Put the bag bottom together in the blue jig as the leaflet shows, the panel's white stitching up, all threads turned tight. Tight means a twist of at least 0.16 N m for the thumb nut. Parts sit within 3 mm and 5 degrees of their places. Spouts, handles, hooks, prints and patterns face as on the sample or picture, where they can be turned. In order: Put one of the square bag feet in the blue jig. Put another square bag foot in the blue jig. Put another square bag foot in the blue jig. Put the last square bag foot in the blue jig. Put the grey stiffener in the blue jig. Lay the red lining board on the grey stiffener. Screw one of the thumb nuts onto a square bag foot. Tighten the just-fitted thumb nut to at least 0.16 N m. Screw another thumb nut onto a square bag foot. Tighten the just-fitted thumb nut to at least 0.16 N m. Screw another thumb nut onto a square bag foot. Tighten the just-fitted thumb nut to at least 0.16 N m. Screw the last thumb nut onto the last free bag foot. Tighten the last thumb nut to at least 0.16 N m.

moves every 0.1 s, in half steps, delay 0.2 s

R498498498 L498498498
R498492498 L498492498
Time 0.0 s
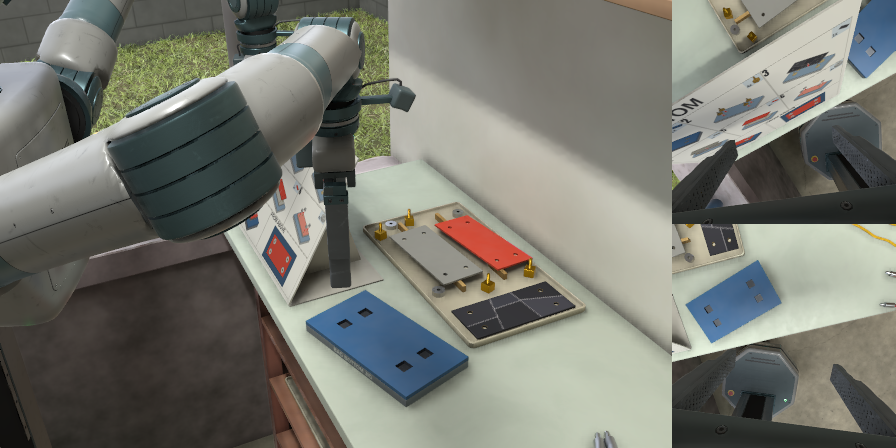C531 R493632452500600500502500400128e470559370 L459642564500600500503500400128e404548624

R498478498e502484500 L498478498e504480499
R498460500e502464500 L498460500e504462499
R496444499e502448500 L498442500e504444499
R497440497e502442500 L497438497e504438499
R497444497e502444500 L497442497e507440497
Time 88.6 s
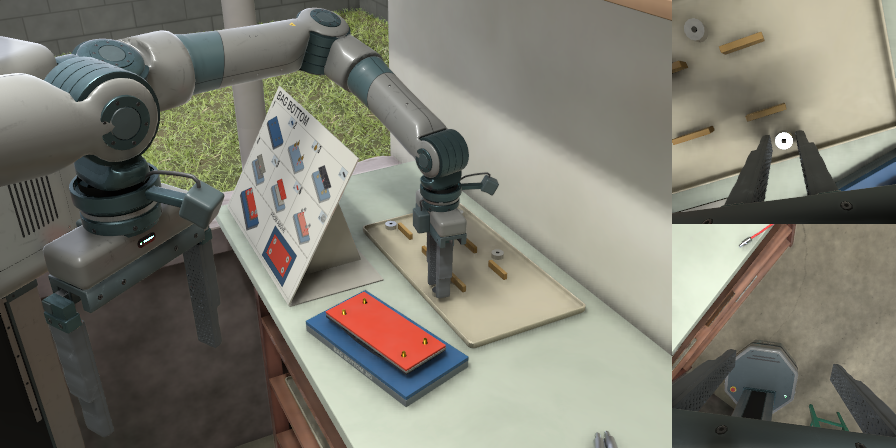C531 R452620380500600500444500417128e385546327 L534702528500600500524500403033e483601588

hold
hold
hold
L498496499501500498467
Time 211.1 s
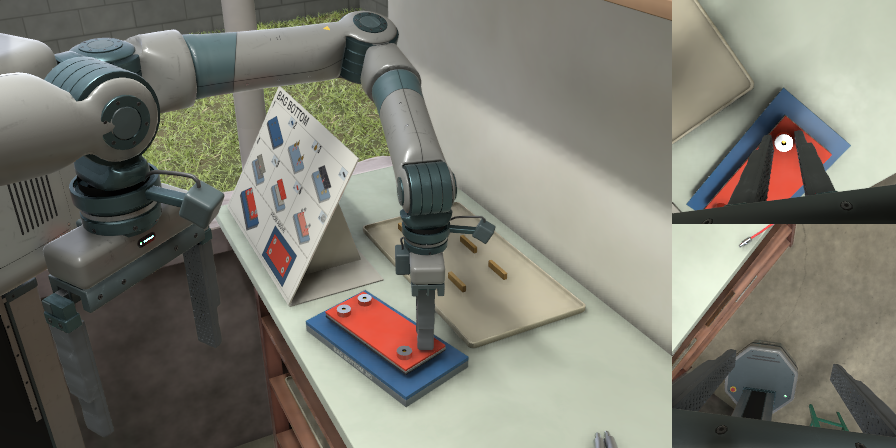C531 R452620380500600500444500417128e386546326 L524692482500600500506500400029e504597560

L496498499500356500500e504502495
L496498499500362500500
L496498499500400500500
L498496499500448500471
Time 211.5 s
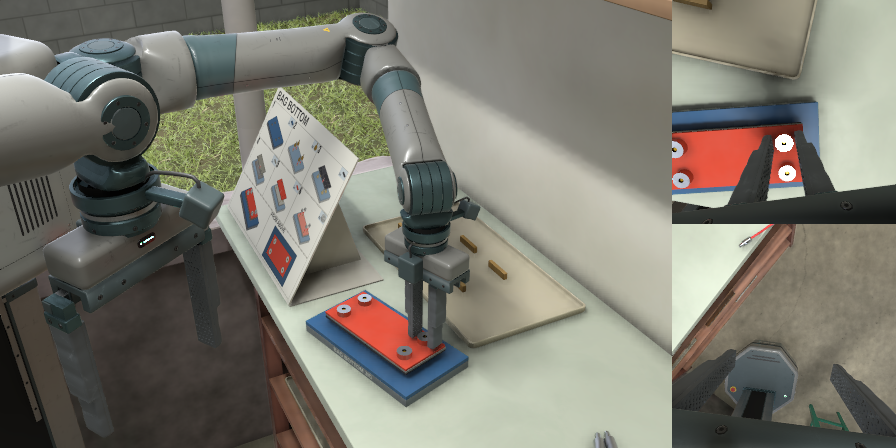C531 R452620380500600500444500417128e386546326 L524693482500600500576500435029e504597560

L498498499500520500500
L498498499500580500500
L498498499500620500500e503494492
L498496499500638500500
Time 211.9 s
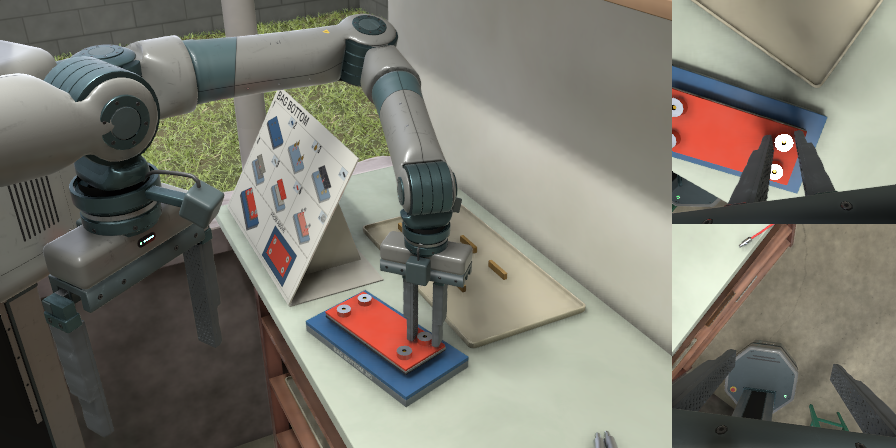C531 R452619380500600500444500417128e385547327 L524692482500600500589500455029e504598560

L498498499500644500500
L496500501500646500500e504492493
L496500501500646500500
L496500501500646500500
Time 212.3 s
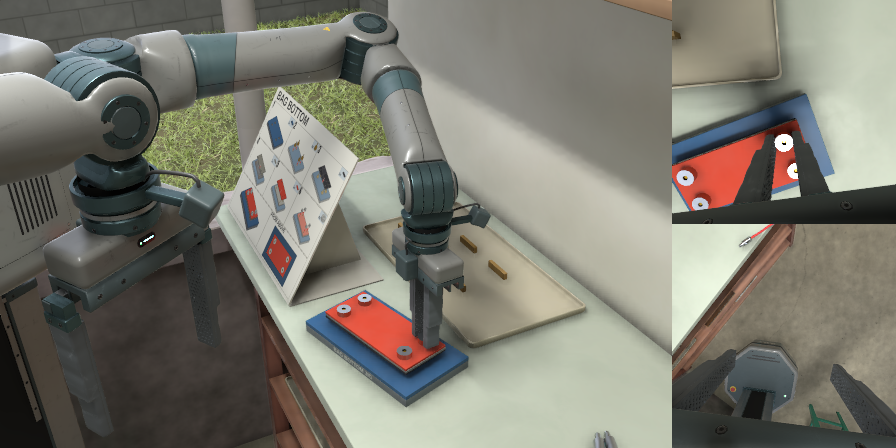C531 R452620380500600500444500417128e386546326 L524692482500600500536500407023e504597560

L496500501500644500500
L496500501500646500500e504492493
L496500501500646500500
L496500501500646500500
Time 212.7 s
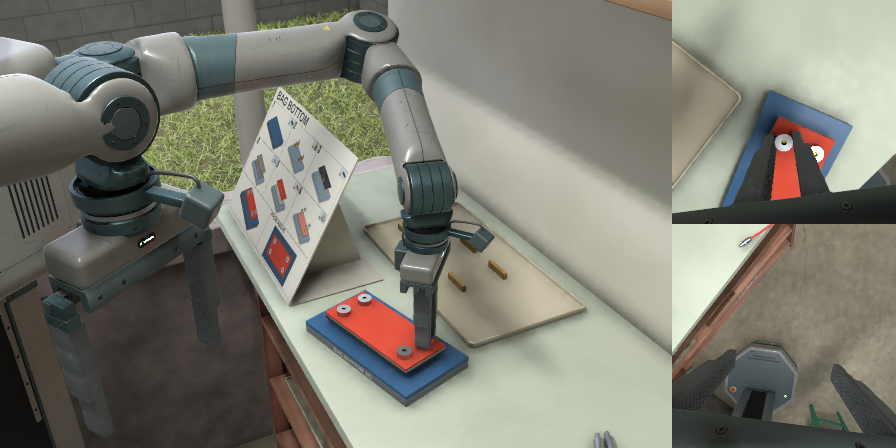C531 R452620380500600500444500417128e386546327 L524692482500600500458500409023e504596560

L496500501500646500500
L496500501500646500500e503494492
L496500501500646500500
L496500501500646500500
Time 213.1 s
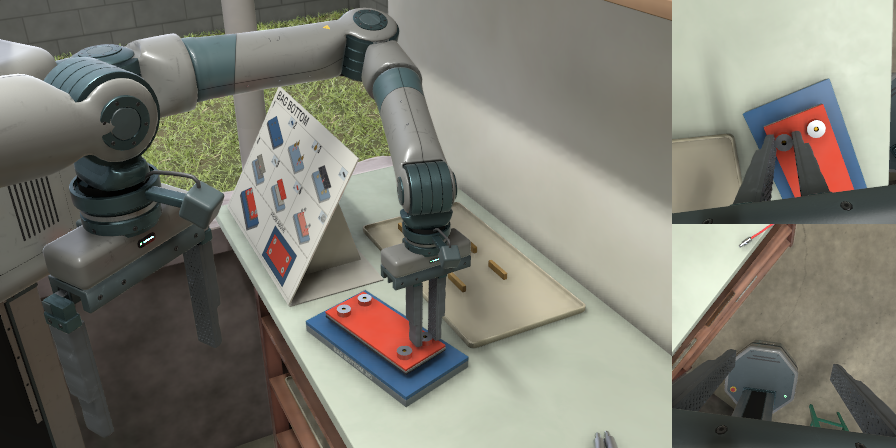C531 R452620380500600500444500417128e385547327 L524692482500600500406500466023e504595559

L496500499500644500500
L496500499500644500500e504494493
L496500499500646500500
L496500499499646502500
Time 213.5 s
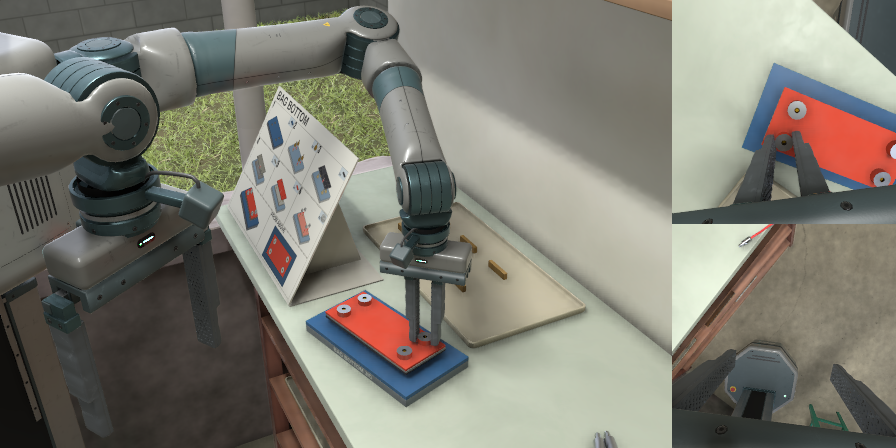C531 R452620380500600500444500417128e386546326 L524692482500600500410500543023e504594559

L496500501500646500500
L496500501500646500500e505492491
L496500501500646500500
L496500501500646500500
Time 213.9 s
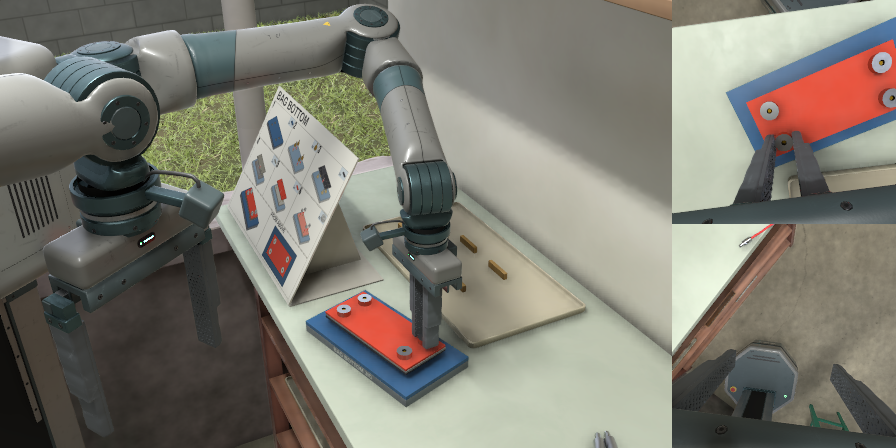C531 R452620380500600500444500417128e386546327 L524692482500600500468500595023e505594559

L496500499500646500500
L496500499500646500500e505496491
L496500499500646500500
L496500499500638500500
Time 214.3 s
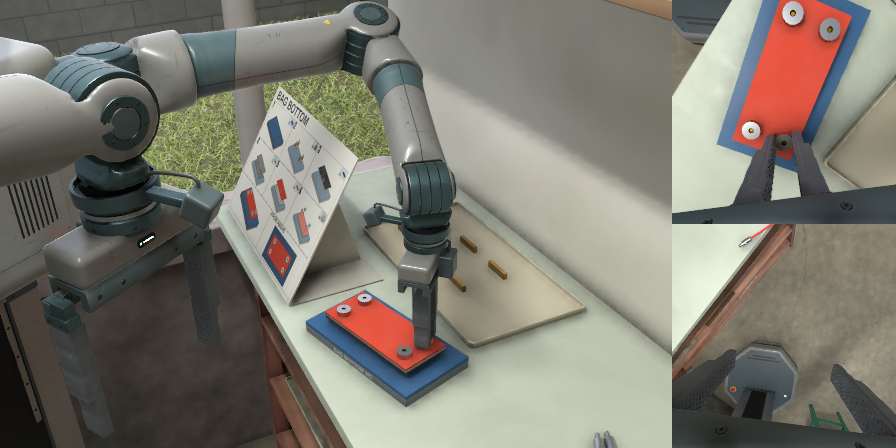C531 R452620380500600500444500417128e385546327 L524692482500600500545500589023e505592558

L496500499500602500500
hold
hold
hold
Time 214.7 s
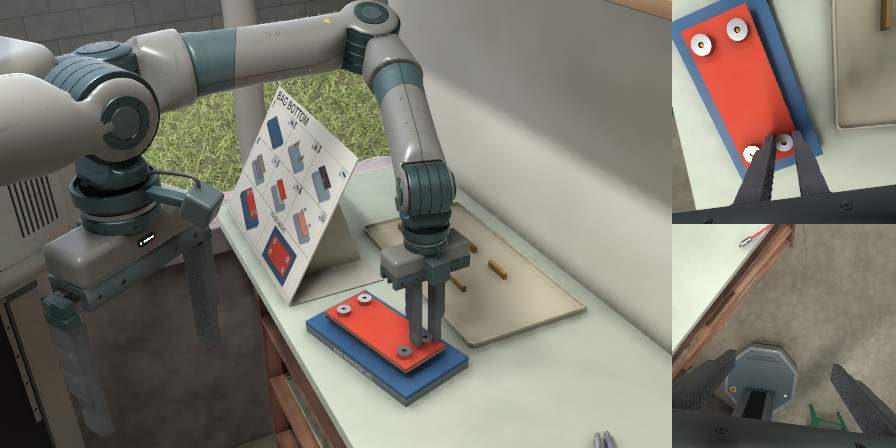C531 R452620380500600500444500417128e386546327 L524692482500600500592500540023e505592558

hold
hold
L496500499500456500510e504500493
L496500499500410500507
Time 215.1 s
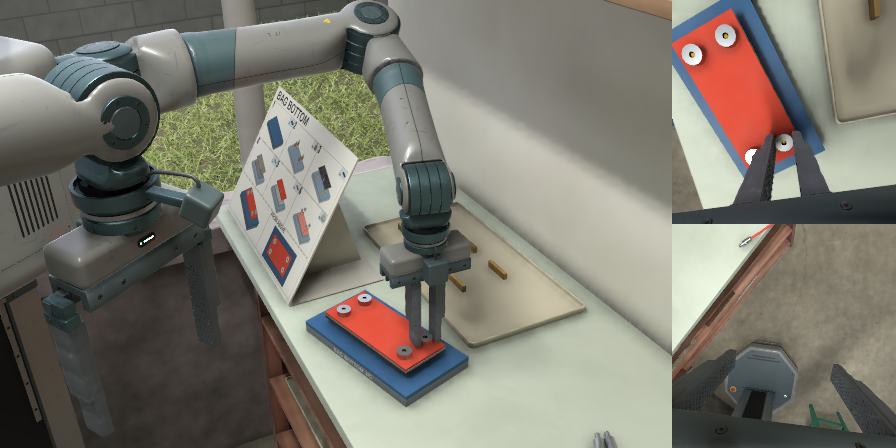C531 R452620380500600500444500417128e386546327 L524692482500600500594500535023e505592558

L496500499500370500500
L498496499500356500500e503500497
L497496501500352500500
L497496501500350500500
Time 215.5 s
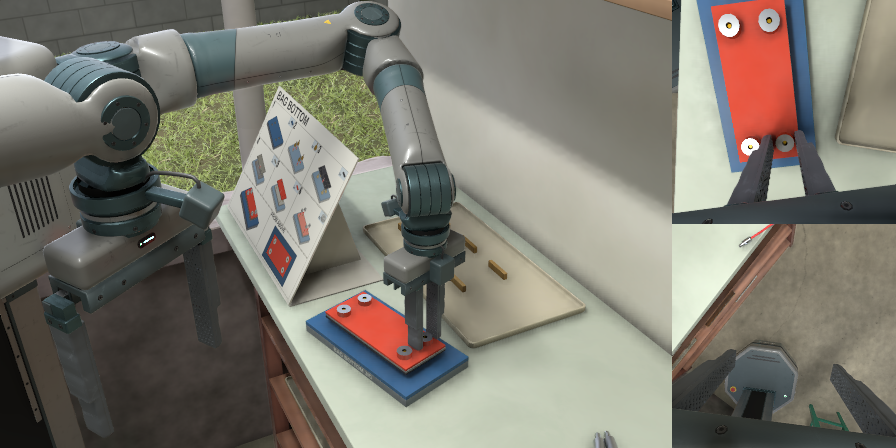C531 R452620380500600500444500417128e386546327 L524693482500600500569500573030e505592558

L498498499500350500500
L498498499500350500500e501508496
L498498499500352500500
L498498499500352500500
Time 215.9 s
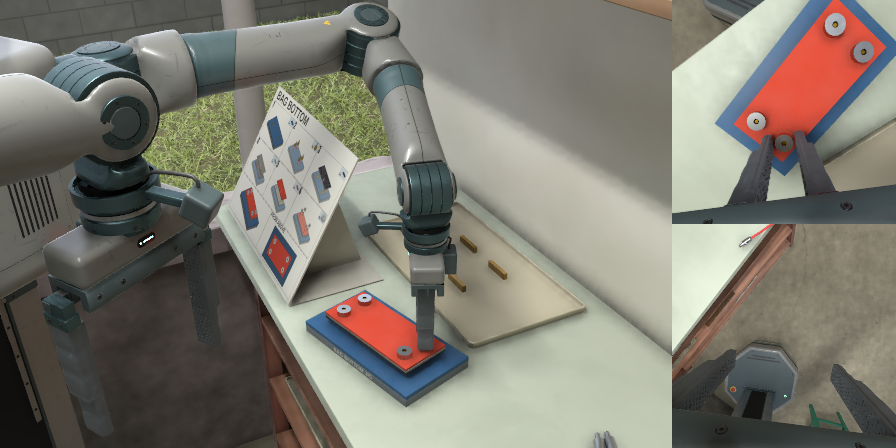C531 R452620380500600500444500417128e385546327 L524693482500600500494500600030e505593558

L497498501500350500500e501506498
L496498501500350500500
L496496501500350500500
Re501502503 L496496499502352501500e502504494
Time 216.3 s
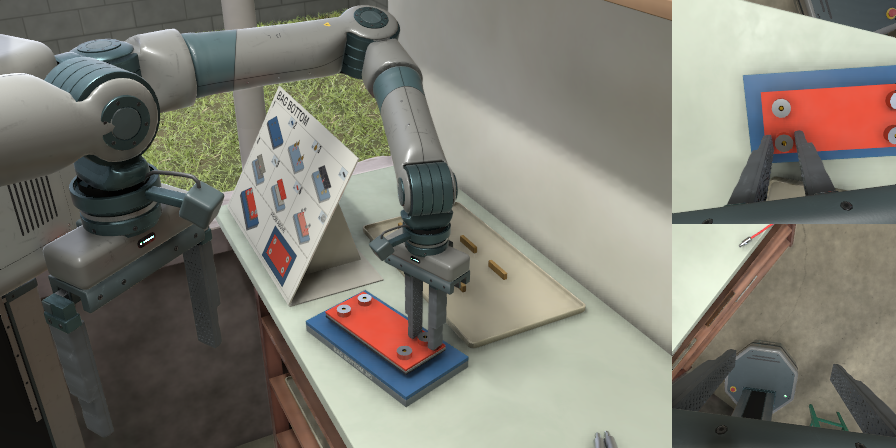C531 R452620380500600500444500417128e386546327 L524693482500600500423500564030e505594559

L498498499502350501500
L498498499502350501500
L498498499501350498500e501506496
L498496499501352498500
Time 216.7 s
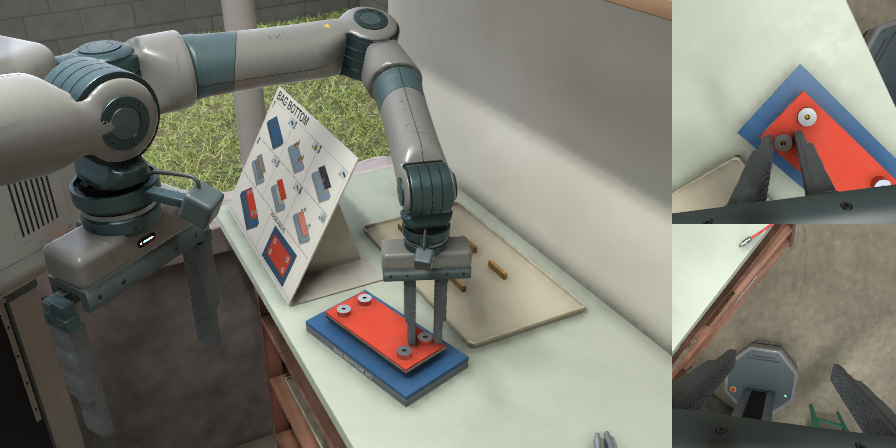C531 R452620380500600500444500417128e385546327 L524693482499600500401499488030e504595559

L498498499501352498500
L498498499500350500500e501506498
Re503512499 L498498499500350500500
L497498501500350500500e501504496
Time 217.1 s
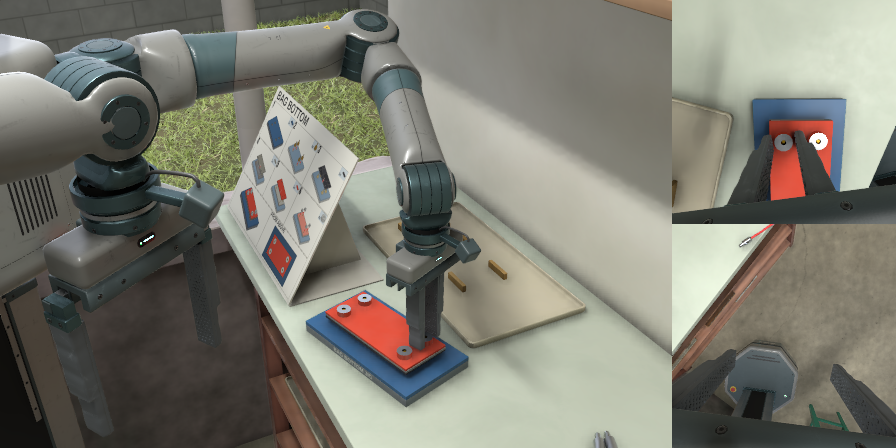C531 R452620380500600500444500417128e386545327 L524693482500600500440500420030e504596559

L496498501500350500500
L496496499500350500500
L496498499500352500500e503504497
L498498499500352500500
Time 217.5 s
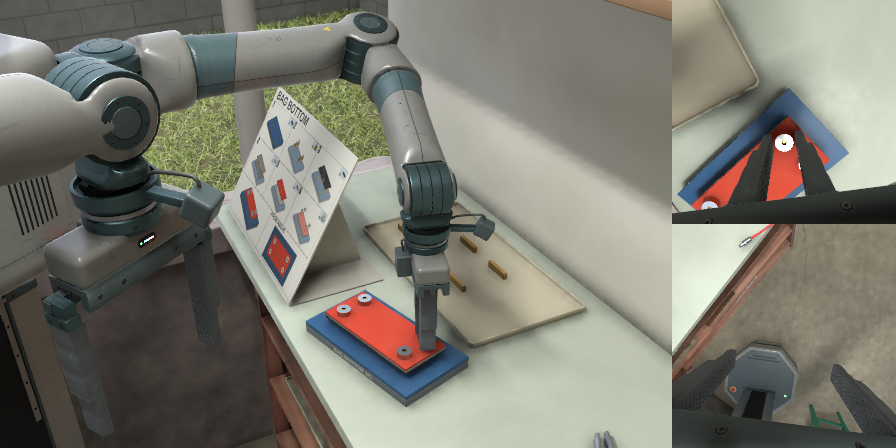C531 R452619380500600500444500417128e386546326 L524693482500600500518500402030e504597560

L498498499500352500500
L498496499500358500500e501504496
L498498499501396498500
L497500501501446498470
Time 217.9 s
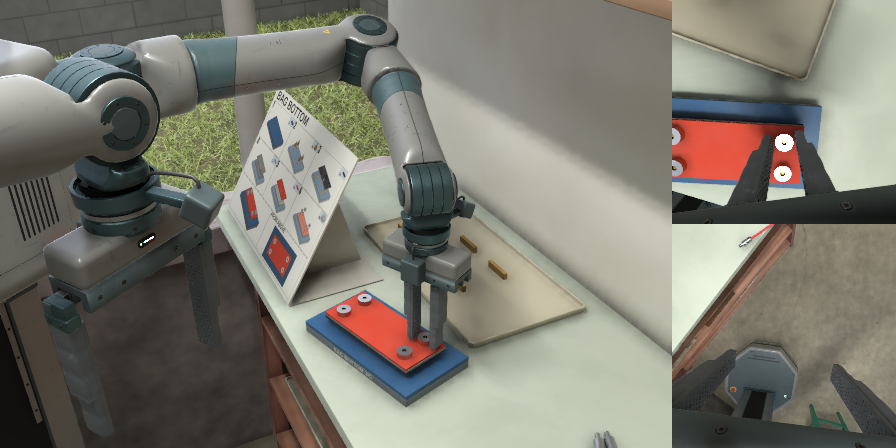C531 R452620380500600500444500417128e385547327 L524693482499600500584501445030e504598560

L496500499500520500500
L496498499500582500500
L496498499500624500500e502498494
L496498499500642500500
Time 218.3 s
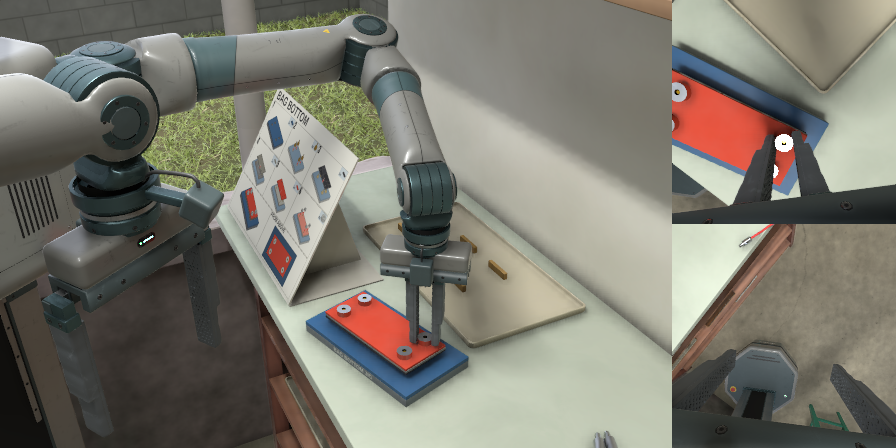C531 R452620380500600500444500417128e386546327 L524693482500600500595500468023e504598560

L496498499500648500500
L496498499500650500500e504494493
L496498499499650502500
L496498499499650502500
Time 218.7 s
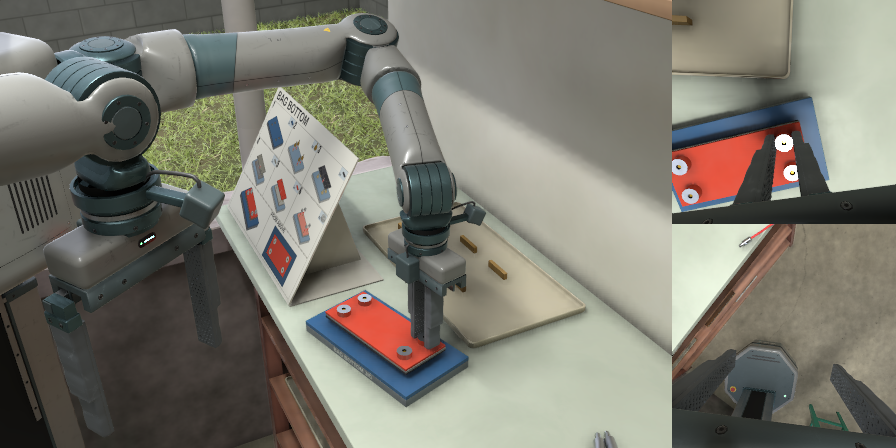C531 R452620380500600500444500417128e386546326 L524693482500600500547500412023e504597560

L496498499499648502500e504490493
L496498501500648500500
L496498501500650500500
L496498499500650500500
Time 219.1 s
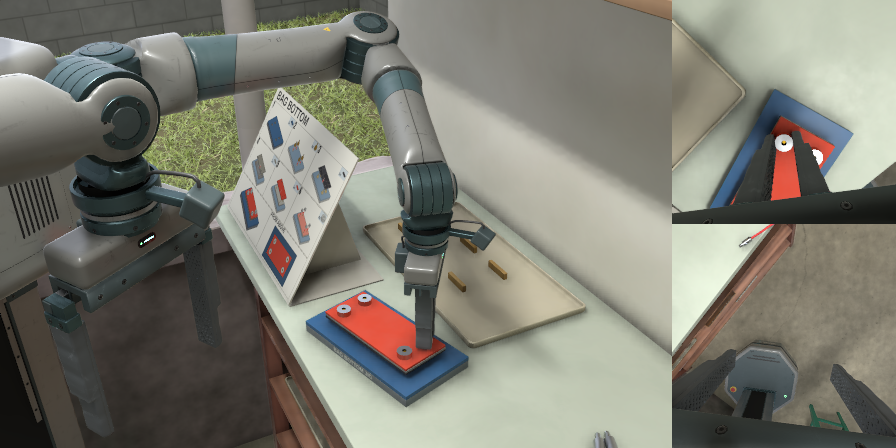C531 R452620380500600500444500417128e385546327 L524693482500600500468500405023e504597560

L496498499500650500500e504492493
L496498499499650502500
L496498499500650500500
L496498499500650500500
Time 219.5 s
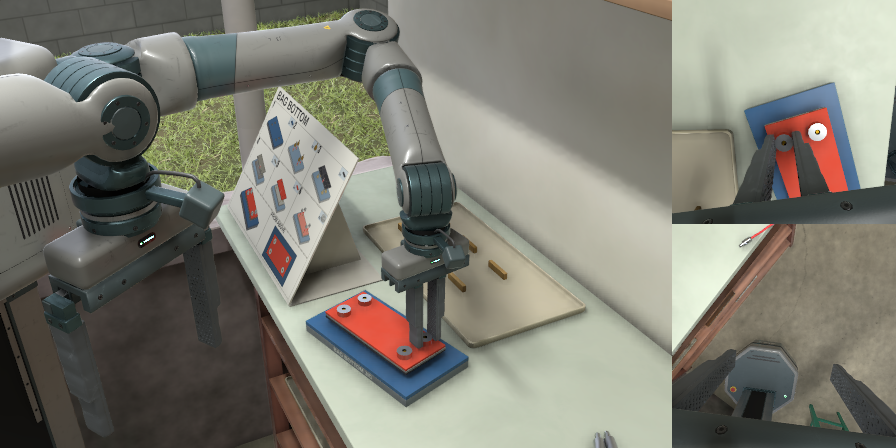C531 R452620380500600500444500417128e385547327 L524693482500600500409500459023e504595559

L496498499500648500500e502494494
L496498501499648502500
L496498501499648502500
L496498499499650502500e505492491
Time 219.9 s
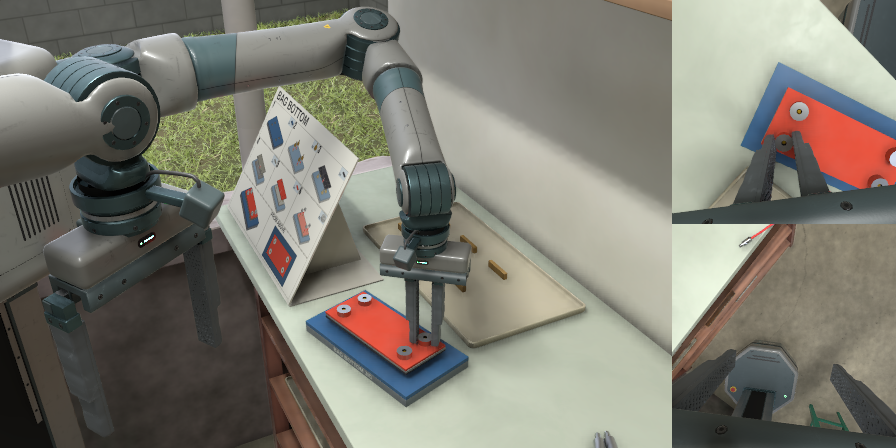C531 R452619380500600500444500417128e385547327 L524693482500600500407500538023e505595559

L496498501500650500500
L496498499500650500500
L496498499500650500500
L496498499500650500500e505494491
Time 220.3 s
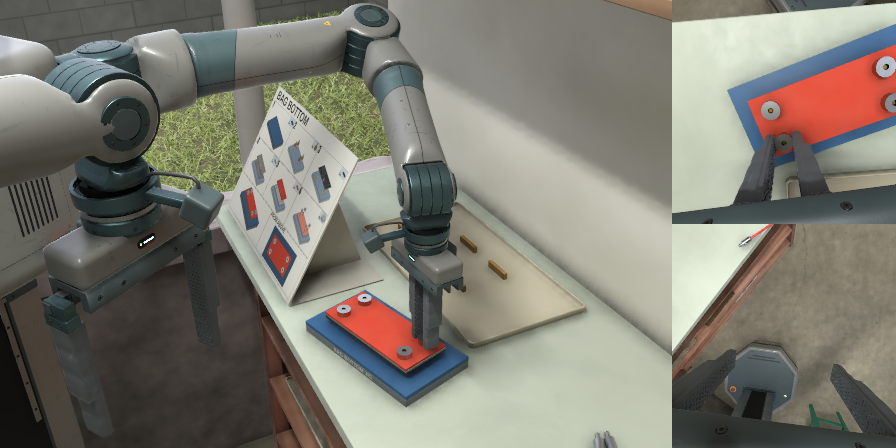C531 R452620380500600500444500417128e386546326 L524693482500600500464500593023e505593559

L496498499500650500500
L496498499500650500500
L498498499500650500500
L498498499500642500500e504494493
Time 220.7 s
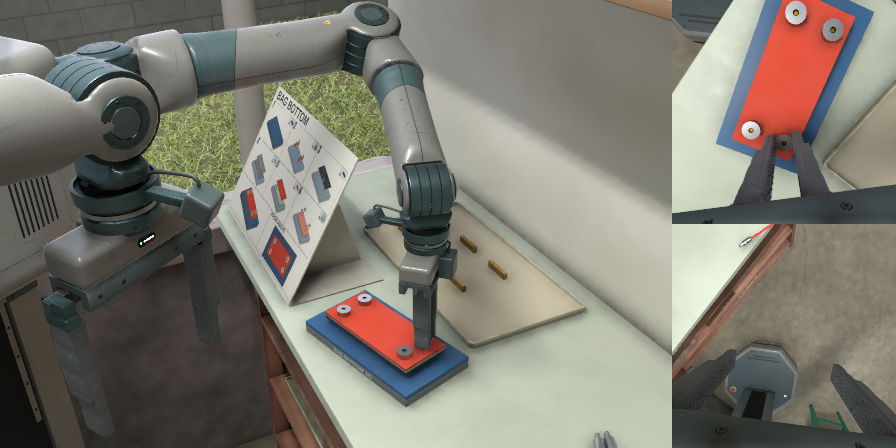C531 R452620380500600500444500417128e385546327 L524693482500600500543500590023e505592558

L498498499500604500500
L496498499500560500500
hold
hold
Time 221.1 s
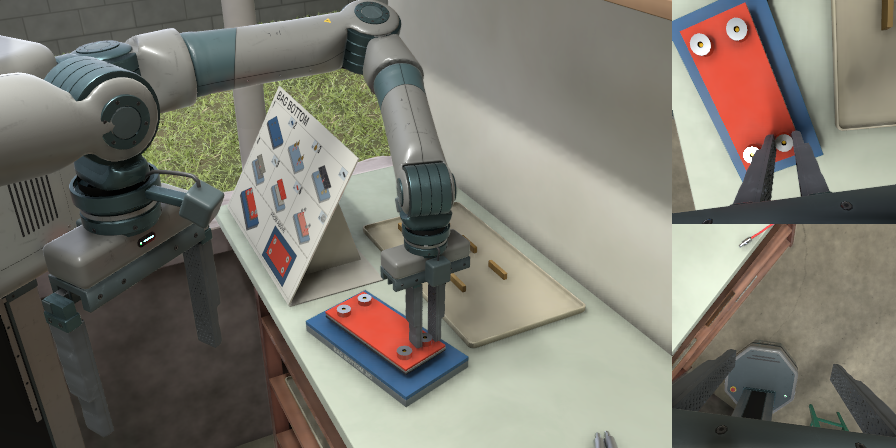C531 R452619380500600500444500417128e386546327 L524693482500600500592500540023e505592558

hold
hold
L496498501500454500510
L496498501500408500507
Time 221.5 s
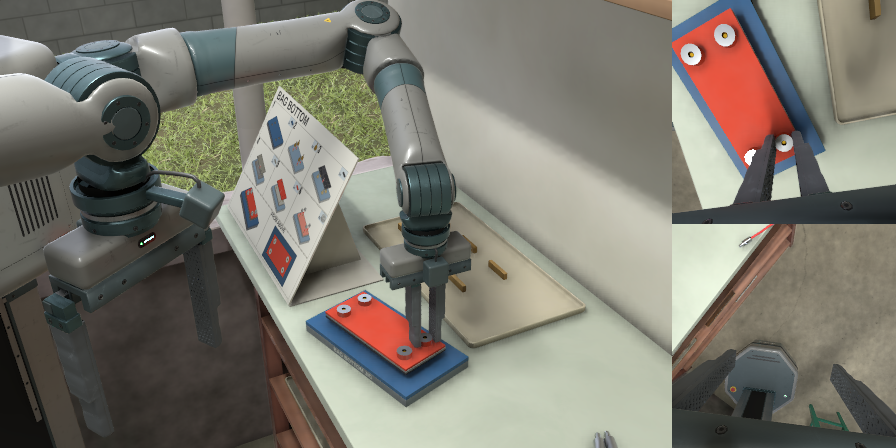C531 R452620380500600500444500417128e386546327 L524693482500600500594500535023e505591558

L497498501500368500500e503504499
L500496500500352500500
L500496500500348500500
L498496499500348500500
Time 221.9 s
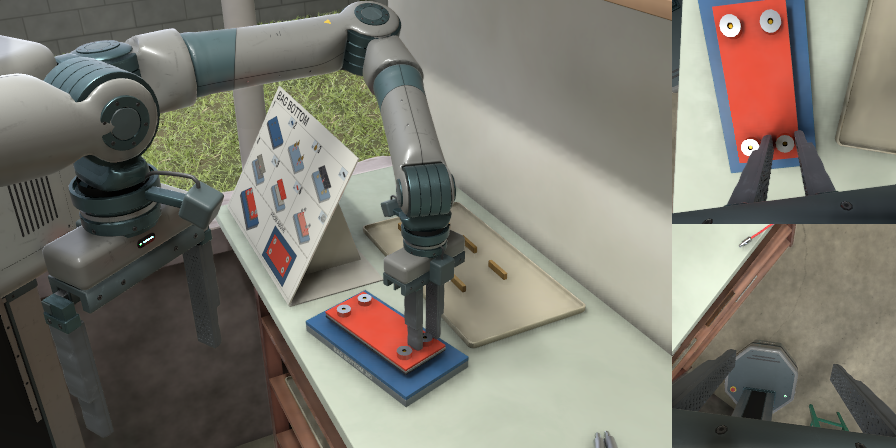C531 R452620380500600500444500417128e386546327 L524693482500600501568500573030e505592558

L498498499500348500500e501508498
L496498499501348498500
L498498499501348498500e503500497
L496498499501348498500
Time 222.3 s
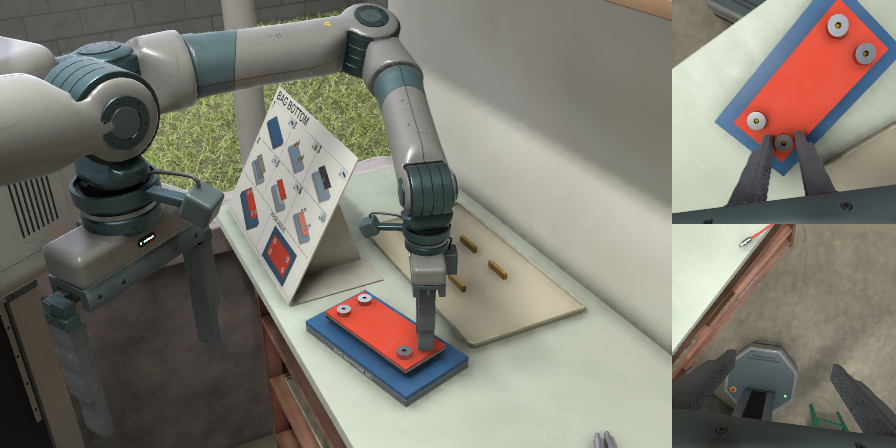C531 R452619380500600500444500417128e385546327 L524693482499600500492500600030e505593558

L498498499500348500500
L498496499500346500500
L497496501500346500500e501504496
L497498501500346500500
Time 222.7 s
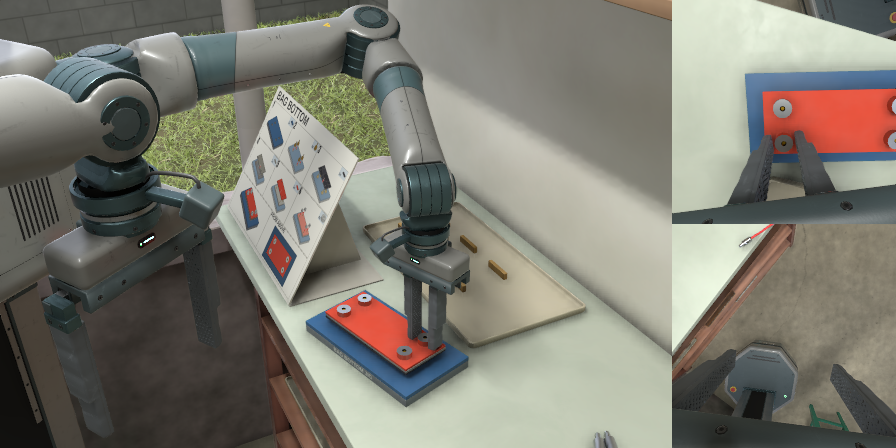C531 R452620380500600500444500417128e385547327 L524693482500600500421500561030e505594559

L498498499500348500500
L498498499500348500500
L496498499500348500500e501508496
L498496499500348500500
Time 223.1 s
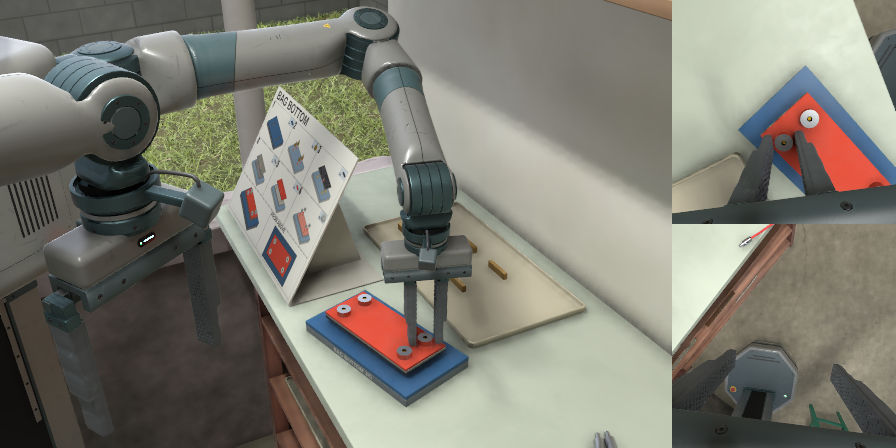C531 R452620380500600500444500417128e386546327 L524693482500600500402500482030e504595559

L496498501500348500500
L496498501500348500500e502506494
L498498499500346500500
L498498499500346500500
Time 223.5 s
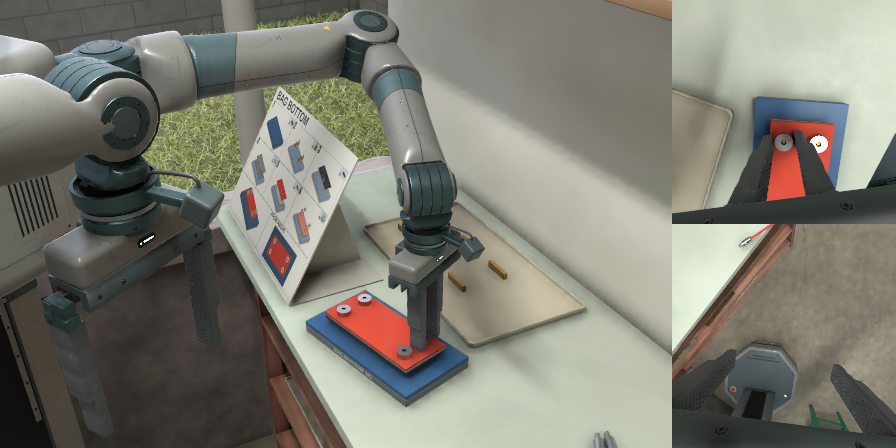C531 R452620380500600500444500417128e386546327 L524693482500600500447500415030e504596560

L498498499500348500500e502506494
L497498501500348500500
L498496499500348500500
L496498499500348500500e501508496
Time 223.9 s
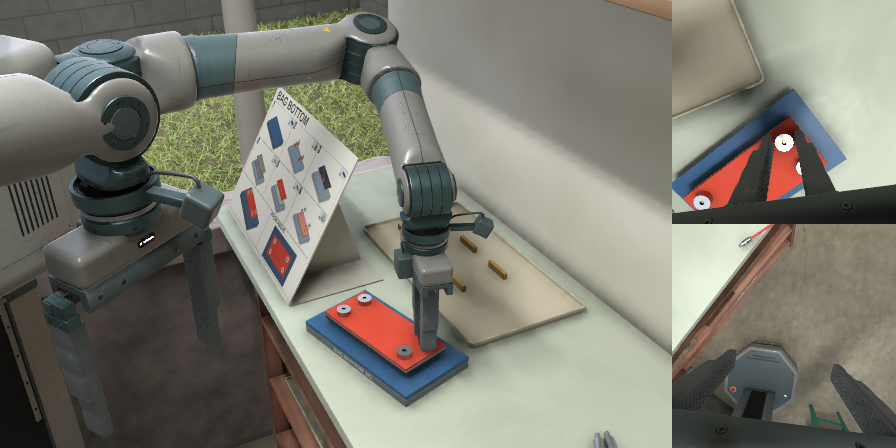C531 R452620380500600500444500417128e386546326 L524693482500600500527500404030e504597560

L496498499500348500500
L496498499500354500500
L498498499500394500500e501504498
L497498501500438500500
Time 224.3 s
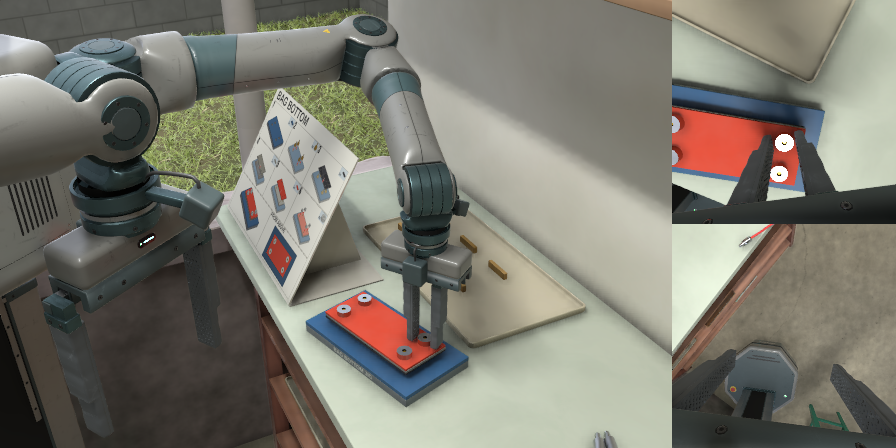C531 R452620380500600500444500417128e386546326 L524693482500600500589500455030e504598560

L498498499
hold
hold
L498498499501500498470
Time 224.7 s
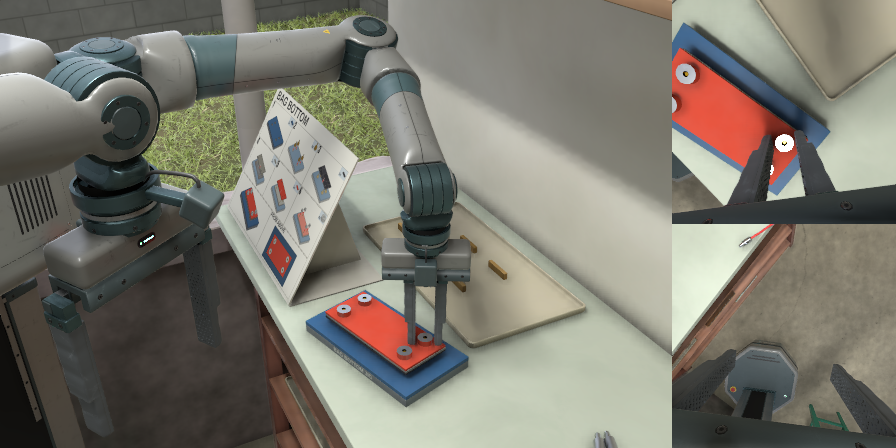C531 R452620380500600500444500417128e386546326 L524693482500600500600500491030e504598560

hold
hold
L497498501500500500500
hold
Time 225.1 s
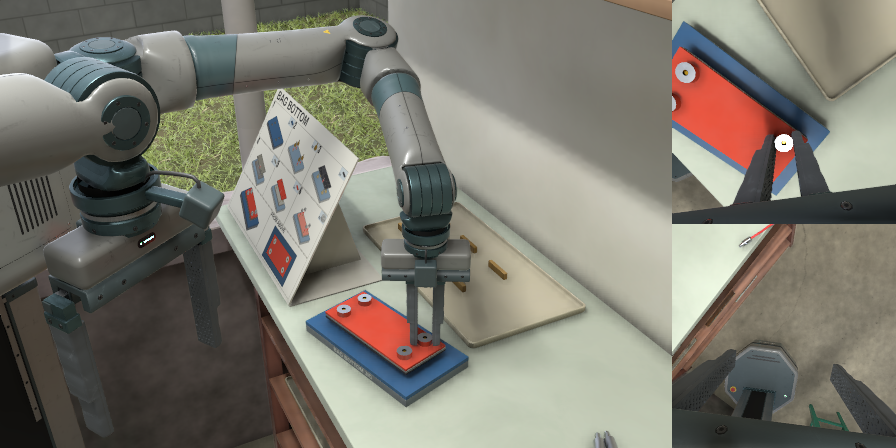C531 R452620380500600500444500417128e386546326 L524693482500600500600500491023e504598560

L495496503
L492496506500508500500
L492496506500546500500
L492496506502592501500
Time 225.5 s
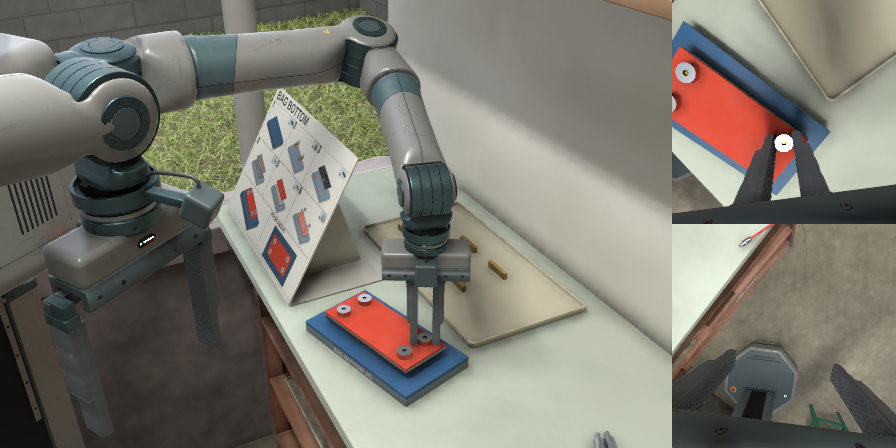C531 R452620380500600500444500417128e386546326 L524693482500600500600500491023e504598560

L492496504502628501500e505494491
L492496504502646501500
L492496504502652501500
L492496504504654501500e505492491
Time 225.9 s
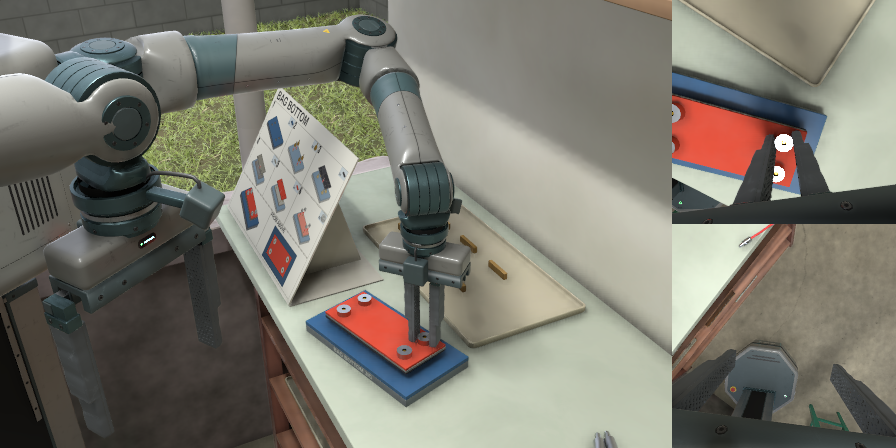C531 R452620380500600500444500417128e386546326 L524693482501600499585499447023e503598561

L492496504504654501500
L492498504504654501500
L492498504504654501500e508492488
L494498504504654501500
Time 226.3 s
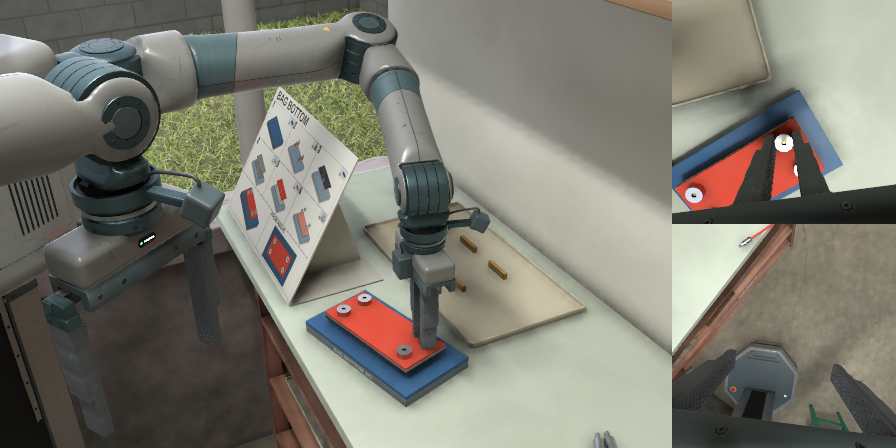C531 R452619380500600500444500417128e386546326 L524693482501600499518499402023e503597561

L494498504504654501500
L494496504502654501500e503492491
L492496504502654501500
L492498504502654501500
